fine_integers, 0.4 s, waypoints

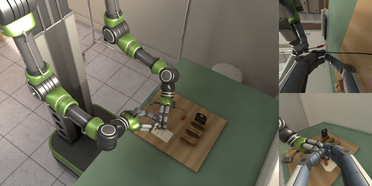R 515 -40 960, 61 72 -34, 76 -64 0, 0, tips 0 -3 146, 12 3 147, -12 3 147. L 532 -17 897, 39 -91 -12, 5 15 -99, 0, tips 0 6 145, 12 -7 146, -12 -7 146. Base. Camera 786 -572 1865, -35 52 -78, 82 58 1
51481,-4020,96048,-20285,-9422,-14224,0,0,-253,14564,1151,271,14673,-1152,319,14716,53246,-1722,89745,-3260,21021,-18288,0,0,583,14501,1152,-714,14578,-1151,-728,14578,0,0,0

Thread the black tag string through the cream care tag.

51482,-4015,96044,-20285,-9422,-14225,0,0,1128,13867,1151,-792,14149,-1152,-861,14177,52752,-2042,89362,-3263,21021,-18287,0,0,-534,13990,1152,254,14111,-1152,57,14164,-10,-22,-1
